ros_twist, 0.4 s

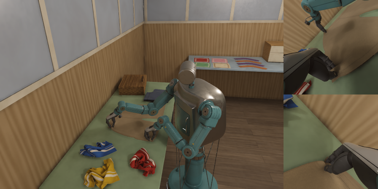R 641 -352 18, 1 0 -100, 90 -44 1, 8, tips 15 33 125, 21 56 127, 4 56 126. L 385 -66 17, 1 -1 -100, -81 59 -1, 9, tips 15 -32 125, 21 -56 126, 4 -56 126. Base. Camera 847 1196 1040, -28 -86 -43, -95 32 -3

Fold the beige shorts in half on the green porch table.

right_twist: {linear: {x: -0.002, y: 0.003, z: 0.001}, angular: {x: 0.00, y: 0.00, z: 0.00}}
right_gripper: {position: 0.000}
right_thumb: {thumb_x: 0.000, thumb_y: 0.005, thumb_z: -0.003}
right_index: {index_x: 0.000, index_y: -0.004, index_z: -0.003}
right_middle: {middle_x: 0.000, middle_y: -0.003, middle_z: -0.001}
left_twist: {linear: {x: 0.002, y: -0.001, z: 0.000}, angular: {x: 0.00, y: 0.00, z: 0.00}}
left_gripper: {position: 0.000}
left_thumb: {thumb_x: 0.000, thumb_y: -0.002, thumb_z: -0.001}
left_index: {index_x: 0.000, index_y: 0.014, index_z: -0.004}
left_middle: {middle_x: 0.000, middle_y: 0.015, middle_z: -0.001}
cmd_vel: {linear: {x: 0.000, y: 0.000}, angular: {z: 0.000}}
